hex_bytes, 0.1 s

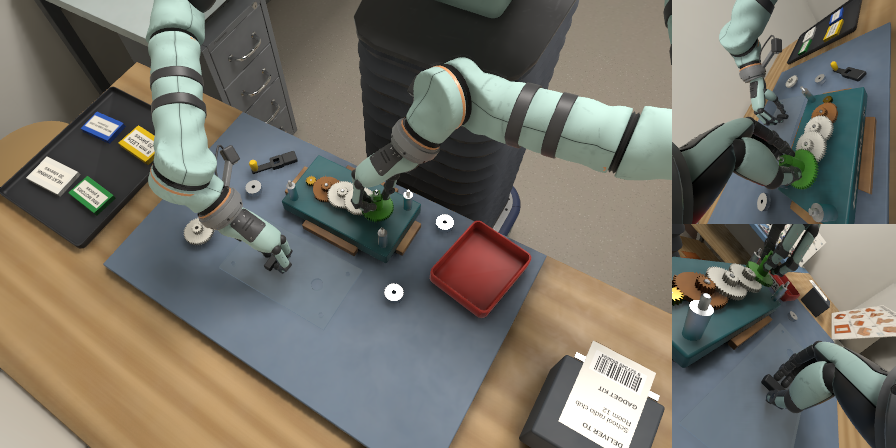R -166 703 352, 0 100 0, 83 0 -55, 14, tips 13 26 105, 18 53 106, 3 53 105. L -2 642 411, 0 100 0, 92 0 38, 12, tips 13 -26 105, 18 -51 106, 3 -50 105. Base. Camera 1558, -8 86 50, 100 10 0

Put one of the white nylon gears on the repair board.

8197EB7AE800801870A7D8008008008007F4801800800800800800800800800800FFF8067D07EF7FB81B7F580180C7FA800800800
